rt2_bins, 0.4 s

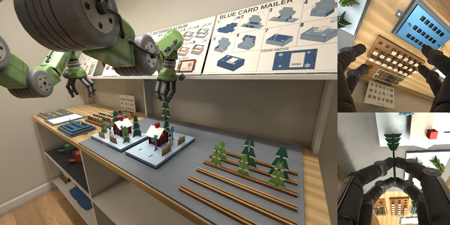R 592 28 207, -2 22 -98, -100 1 2, 0, tips 18 -5 146, 18 7 146, -18 5 145, -18 -4 146. L 412 466 235, 16 13 -98, -53 85 2, 85, tips 18 50 147, 18 -51 146, -18 -51 146, -18 51 146. Base. Camera 36 -446 348, 75 61 -27, 62 -78 -5

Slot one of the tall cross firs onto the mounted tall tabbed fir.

0 128 128 101 128 128 128 254 128 128 128 128 128 128 128 128 128 128 128 128 128 128 128 128 128 128 84 128 128 128 128 128 128 128 128 128 128 128 128 128 128 128
